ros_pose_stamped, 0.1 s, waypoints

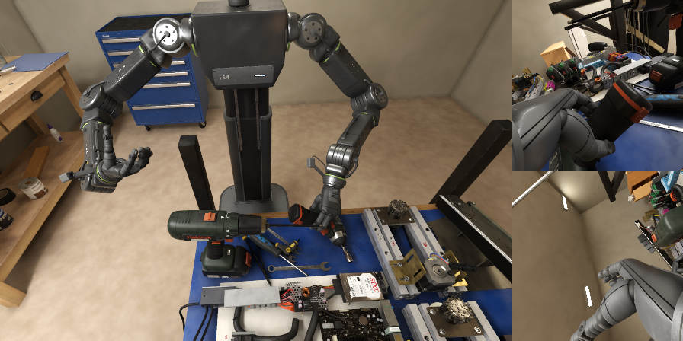R 490 -254 391, -19 37 91, 62 77 -18, 81, tips 13 -11 103, 17 89 104, 3 90 105, -11 90 102, -23 85 87. L 504 183 77, 7 -42 -90, -100 0 -8, 39, tips 13 -13 104, 19 -65 105, 5 -64 105, -9 -36 47, -18 -35 43. Camera 906 22 699, -71 0 -71, 4 100 -4
right_pose: {position: {x: 0.4904, y: -0.2539, z: 0.3905}, orientation: {x: -0.148, y: -0.153, z: -0.308, w: 0.927}}
right_gripper: {position: 0.0806}
right_thumb: {thumb_x: 0.0129, thumb_y: -0.0108, thumb_z: 0.1032}
right_index: {index_x: 0.0174, index_y: 0.0888, index_z: 0.1042}
right_middle: {middle_x: 0.0032, middle_y: 0.0896, middle_z: 0.1052}
right_ring: {ring_x: -0.0109, ring_y: 0.0896, ring_z: 0.1025}
right_little: {little_x: -0.0232, little_y: 0.0853, little_z: 0.0872}
left_pose: {position: {x: 0.5036, y: 0.1833, z: 0.0774}, orientation: {x: 0.682, y: -0.698, z: 0.180, w: 0.125}}
left_gripper: {position: 0.0387}
left_thumb: {thumb_x: 0.0134, thumb_y: -0.0129, thumb_z: 0.1044}
left_index: {index_x: 0.0192, index_y: -0.0647, index_z: 0.1053}
left_middle: {middle_x: 0.0046, middle_y: -0.0636, middle_z: 0.1054}
left_ring: {ring_x: -0.0088, ring_y: -0.0356, ring_z: 0.0472}
left_little: {little_x: -0.0182, little_y: -0.0350, little_z: 0.0429}

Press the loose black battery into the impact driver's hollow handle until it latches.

right_pose: {position: {x: 0.4897, y: -0.2537, z: 0.3909}, orientation: {x: -0.148, y: -0.151, z: -0.309, w: 0.927}}
right_thumb: {thumb_x: 0.0131, thumb_y: -0.0101, thumb_z: 0.1034}
right_index: {index_x: 0.0175, index_y: 0.0886, index_z: 0.1042}
right_middle: {middle_x: 0.0033, middle_y: 0.0898, middle_z: 0.1052}
right_ring: {ring_x: -0.0108, ring_y: 0.0886, ring_z: 0.1024}
right_little: {little_x: -0.0235, little_y: 0.0876, little_z: 0.0860}
left_pose: {position: {x: 0.5050, y: 0.1640, z: 0.0564}, orientation: {x: 0.687, y: -0.725, z: 0.042, w: 0.041}}
left_gripper: {position: 0.0240}
left_thumb: {thumb_x: 0.0188, thumb_y: -0.0528, thumb_z: 0.0885}
left_index: {index_x: 0.0178, index_y: -0.0437, index_z: 0.0995}
left_middle: {middle_x: 0.0044, middle_y: -0.0442, middle_z: 0.0986}
left_ring: {ring_x: -0.0085, ring_y: -0.0354, ring_z: 0.0472}
left_little: {little_x: -0.0175, little_y: -0.0341, little_z: 0.0429}
